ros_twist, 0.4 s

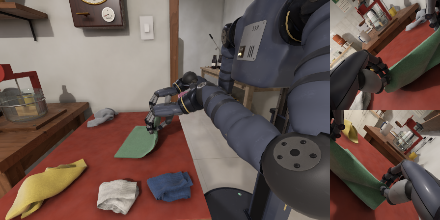R 446 -132 903, 37 8 -93, 90 21 38, 2, tips 15 43 121, 21 60 125, 4 62 125, -13 55 121, -27 57 109. L 446 51 902, 37 -8 -93, -90 21 -38, 0, tips 18 -45 121, 22 -62 125, 4 -59 125, -12 -55 122, -28 -57 109. Base. Camera 417 548 1161, -1 -94 -35, -100 2 -3

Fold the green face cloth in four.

right_twist: {linear: {x: 0.007, y: 0.000, z: -0.001}, angular: {x: 0.00, y: 0.02, z: -0.02}}
right_gripper: {position: 0.000}
right_thumb: {thumb_x: 0.000, thumb_y: 0.000, thumb_z: 0.000}
right_index: {index_x: 0.000, index_y: 0.000, index_z: 0.000}
right_middle: {middle_x: 0.000, middle_y: 0.000, middle_z: 0.000}
right_ring: {ring_x: 0.000, ring_y: 0.000, ring_z: 0.000}
right_little: {little_x: 0.000, little_y: 0.000, little_z: 0.000}
left_twist: {linear: {x: 0.011, y: -0.001, z: 0.000}, angular: {x: 0.00, y: 0.02, z: -0.02}}
left_gripper: {position: 0.000}
left_thumb: {thumb_x: 0.000, thumb_y: 0.000, thumb_z: 0.000}
left_index: {index_x: 0.000, index_y: 0.000, index_z: 0.000}
left_middle: {middle_x: 0.000, middle_y: 0.000, middle_z: 0.000}
left_ring: {ring_x: 0.000, ring_y: 0.000, ring_z: 0.000}
left_little: {little_x: 0.000, little_y: 0.000, little_z: 0.000}
cmd_vel: {linear: {x: 0.000, y: 0.000}, angular: {z: 0.000}}
